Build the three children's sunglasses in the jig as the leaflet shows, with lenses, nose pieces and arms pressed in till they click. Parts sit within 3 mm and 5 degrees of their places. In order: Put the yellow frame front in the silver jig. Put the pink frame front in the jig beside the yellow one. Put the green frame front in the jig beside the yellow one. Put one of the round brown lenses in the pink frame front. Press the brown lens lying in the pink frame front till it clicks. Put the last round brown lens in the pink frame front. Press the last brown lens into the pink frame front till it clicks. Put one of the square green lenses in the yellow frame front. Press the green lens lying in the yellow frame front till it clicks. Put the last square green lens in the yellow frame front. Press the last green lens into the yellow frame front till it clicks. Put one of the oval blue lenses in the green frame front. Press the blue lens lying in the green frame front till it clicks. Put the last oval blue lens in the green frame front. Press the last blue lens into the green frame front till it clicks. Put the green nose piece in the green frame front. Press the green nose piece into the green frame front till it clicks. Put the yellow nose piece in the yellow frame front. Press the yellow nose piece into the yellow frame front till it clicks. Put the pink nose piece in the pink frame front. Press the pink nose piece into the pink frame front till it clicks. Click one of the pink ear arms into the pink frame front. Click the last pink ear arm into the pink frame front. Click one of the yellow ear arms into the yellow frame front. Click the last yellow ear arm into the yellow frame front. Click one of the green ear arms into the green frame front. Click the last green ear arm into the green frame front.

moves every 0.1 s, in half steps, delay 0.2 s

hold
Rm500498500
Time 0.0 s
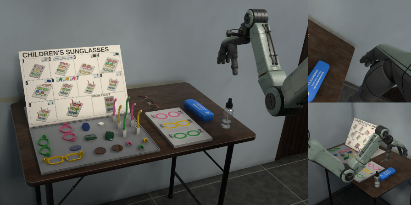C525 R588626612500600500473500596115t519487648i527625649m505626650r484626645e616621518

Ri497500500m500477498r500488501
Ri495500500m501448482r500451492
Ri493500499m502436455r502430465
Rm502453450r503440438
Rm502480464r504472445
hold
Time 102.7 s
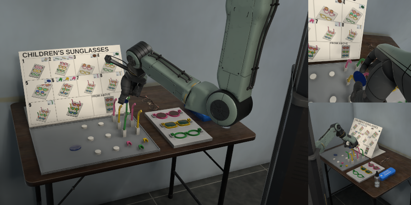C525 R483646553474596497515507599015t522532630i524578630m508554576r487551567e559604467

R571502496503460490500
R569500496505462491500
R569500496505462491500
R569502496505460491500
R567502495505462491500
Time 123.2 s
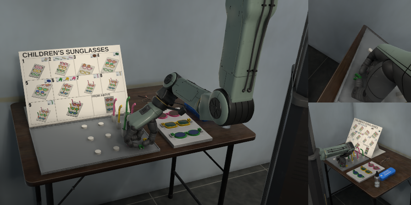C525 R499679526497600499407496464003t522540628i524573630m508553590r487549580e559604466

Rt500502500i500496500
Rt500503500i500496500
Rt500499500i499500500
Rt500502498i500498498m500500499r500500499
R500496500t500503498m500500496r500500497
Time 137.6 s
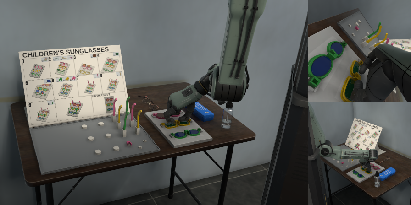C525 R533675573480595523408490462009t522536629i523577631m508552584r487549575e562600494

R469500490m500501502
R477506491
R490504497m500500501
R500510500500500500500m500500501
R500518500
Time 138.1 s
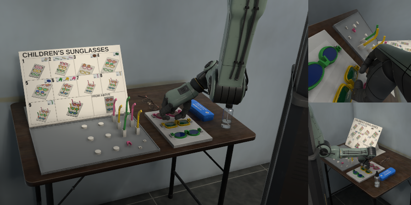C525 R529673572480595523408490462009t522536629i523577631m508553589r487549579e561601492

R500520502
R498524502
hold
Rt501497504
hold
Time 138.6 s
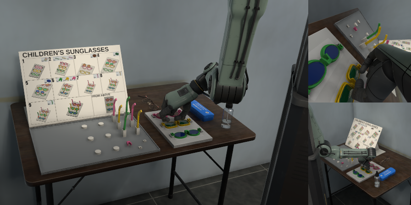C525 R529675572481595524408491462007t522538626i523577631m508552590r487549579e561600493

R494518497t501496505
R496516497500500502500t501495505
R498492498500500500500t501495506
R499466492t501494506
R499456464t500497503
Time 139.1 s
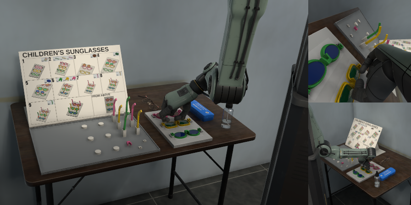C525 R529675572482595524408492462008t522538627i523577631m508552590r487549580e561601492

R496460425t500501499
R486478395t500503498
R471496387502498502500
R450506392
R433508402
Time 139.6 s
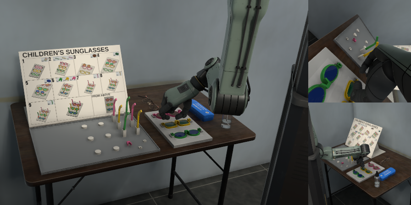C525 R528666558481595524408492462011t523534630i523577631m508552590r487549580e559603475

R420506422499498504500
R410506439
R403508456
R401510470499498504500
R413512484
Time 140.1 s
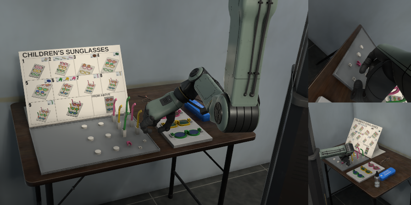C525 R508668534480595525408491461010t523536629i523577631m508552590r487549580e561603453

R434516493
R462516497
R484510500
R494506501
hold
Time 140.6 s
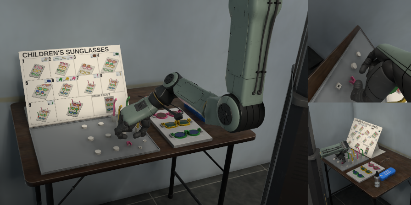C525 R489672530480595524409491460010t523536629i523577631m508552590r487549580e564603457

R500500500500500502500
hold
hold
R499504504
R497510510500498502500
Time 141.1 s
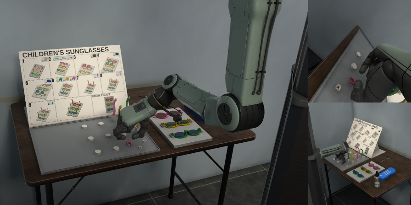C525 R488672530478595524409489460010t523536629i523577631m508552590r487549580e564603457

R494514511
R497518508
R497520506
R500520502
R500514500
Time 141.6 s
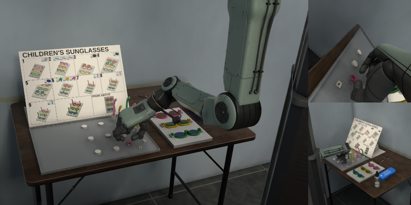C525 R487676532477594524409488459010t523536629i523577631m508552590r487549580e562603460

hold
hold
Rt499499499
Rt500503499i501496500
Rt500504500i501495500
Rt500504500i501495500
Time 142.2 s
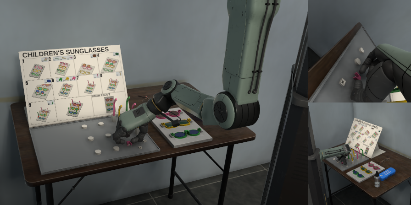C525 R487679532477594524409488459010t523535629i523577631m508552590r487549580e562604461

Ri500495500
Rt499502500i500495500
Rt500502500i500495500
Rt500499500i500498500
Rt501501498i501498498m500500499r500500499
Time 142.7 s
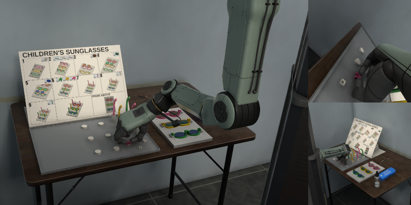C525 R487678532477594524409488459002t522540629i524570631m508552590r487549580e562604461

Rt501505497i501495497m500500496r500500496
Rt501508496i501494496
R500494500m500500496r500500496
R500486500t501508497i502493497m500500496r500500497
R500482498m500500496r500500497
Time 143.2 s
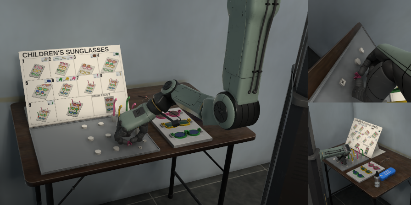C525 R487679532477594524409488459001t523540628i525568630m508552586r487549576e562604461

R503480494t500507498i501494498m500500496r500501497
R503480490i500494497m500500496r500501497
R503482490m500500496r500501497
R503486492m500500497r500501497
Rm500501497r500501497
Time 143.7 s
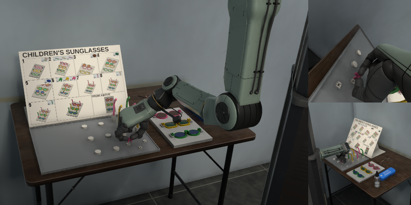C525 R487674531477594524409488459000t522541629i525568631m508553580r487550572e563603459

Rt501505497i501495497r500501498
Rt501504498i501496498r500501499
hold
R500490500
R500474498m500500501
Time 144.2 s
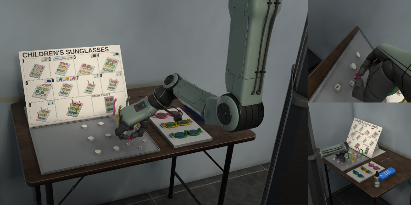C525 R488672530477594524409488459001t522540629i525568631m508554576r487551568e563603457

R502452500
R502432502
R520422515
R548424535t501505498i501495498m500500499
R568450560498502502500t501506497i501494497
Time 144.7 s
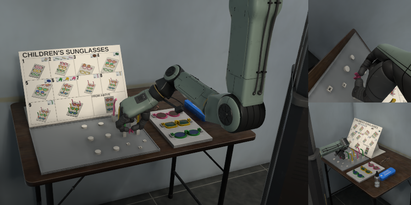C525 R488662530477594524409488459001t522540629i525568631m508554577r487551568e564603456

R580488578t501507497
R580514590496502499500t501508496i501493496
R575524597496502499500t501509496i501492496
R569526602
R560526605498502498500t501510496i502491496
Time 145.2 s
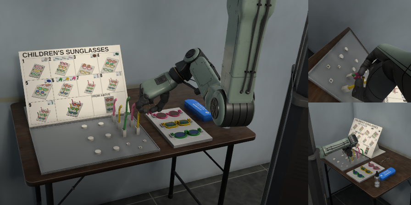C525 R508653549475594522409486461001t523540629i525567631m508554576r487551568e559604470

R548524606498502498500
R536524604498502500500
R529526597498502500500
R519530579
R513534566500502498500
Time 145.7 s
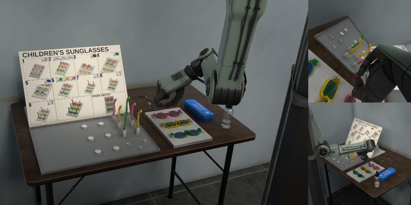C525 R522660577474595520409483462001t523541629i525567631m508554576r487551568e560598499

R509536554
R505540537
R503538521
R501524510
R500510502
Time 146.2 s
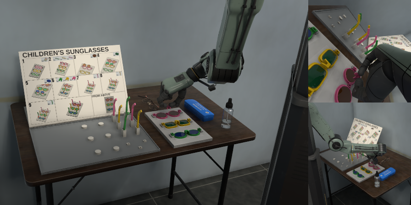C525 R525671592475595519409483463000t523541629i525567631m508554576r487551568e561591517

hold
hold
hold
R500506502498502500500
R500510502
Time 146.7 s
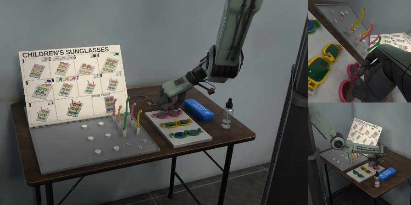C525 R525673592475595520409484463000t523541629i525567631m508554576r487551568e561590517

R500512502
R500514500
hold
hold
Rt501507497i501493496
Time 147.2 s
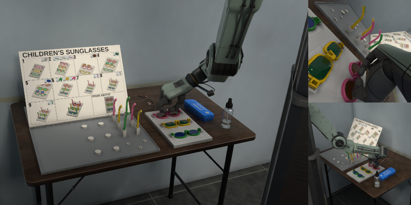C525 R525676593475595519408484464000t523541629i525567631m508554576r487551568e561589520

Rt500502499i500498499
R500500502t500499500i500501500
hold
Rt500499500i500501500
R500500500t500499500i500501500
Rt500496500i500503500
